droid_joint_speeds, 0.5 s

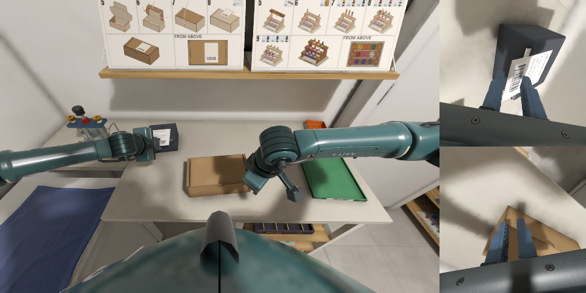R joints 82 39 -96 127 -114 84 43, 369 -105 117, 22 2 -98, -73 67 -15, 14. L joints 71 56 -95 105 -152 48 -10, 566 246 83, 72 -7 -69, 70 9 71, 24. Torso joints 451. Base. Head 0 46. Camera 110 0 540, 70 0 -72, 0 -100 0

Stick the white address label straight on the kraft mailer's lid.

[0.00, 0.00, 0.00, 0.00, 0.00, 0.00, 0.00, 0.87, 0.02, -0.02, 0.01, -0.04, 0.04, -0.01, -0.04, 0.78, 0.000, 0.000, 0.000, 0.000, 0.00, 0.00]
